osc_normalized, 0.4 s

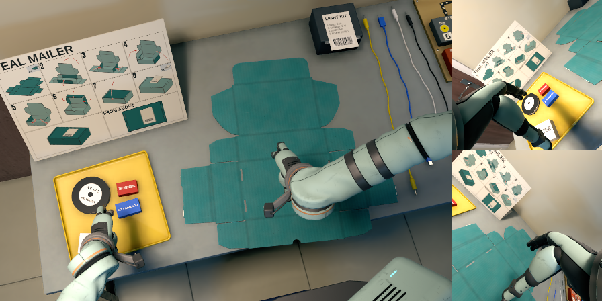R 405 23 1070, 0 0 -100, 100 0 0, 81, tips 13 -10 103, 18 89 104, 3 90 105. L 387 407 973, 0 0 -100, -100 0 0, 81, tips 13 10 103, 18 -89 104, 3 -89 105. Base. Camera 92 216 2143, 34 -8 -94, -23 -97 0

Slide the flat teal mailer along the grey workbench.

[-0.003, -0.001, 0.001, 0.000, 0.000, 0.000, -1.00, 0.000, 0.000, 0.000, 0.000, 0.000, 0.000, 0.000, 0.000, 0.000, -0.004, 0.001, 0.006, 0.000, 0.000, 0.000, -0.82, 0.263, -0.218, -0.025, 0.013, -0.089, -0.044, 0.000, -0.075, -0.019, 0.000, 0.000, 0.000]
